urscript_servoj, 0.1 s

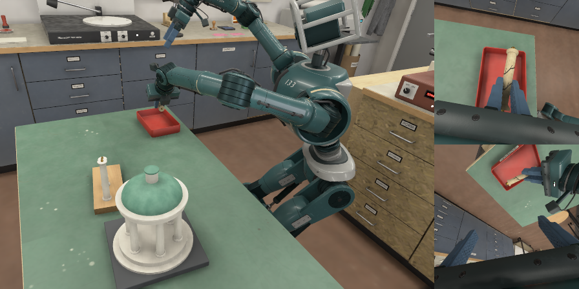R joints 135 22 -106 70 -70 82 -143, 568 -105 321, 50 9 -86, -17 99 0, 110. L joints 112 21 -114 77 -51 44 -24, 585 -10 103, 25 -57 -78, -91 -40 1, 15. Torso joints 268. Base. Camera 390 1081 595, -3 -86 -51, -100 -1 8
servoj([2.3557, 0.3780, -1.8534, 1.2280, -1.2174, 1.4230, -2.4935]) # right
rq_move(0) # right
servoj([1.9581, 0.3673, -1.9860, 1.3440, -0.8898, 0.7750, -0.4142]) # left
rq_move(221) # left
set_torso([0.268])
set_base([0.000, 0.000, 0.0000])

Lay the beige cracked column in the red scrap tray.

servoj([1.9497, 0.3679, -1.9897, 1.3476, -0.8950, 0.7647, -0.4144]) # left
rq_move(255) # left
set_base([0.000, 0.000, 0.0004])
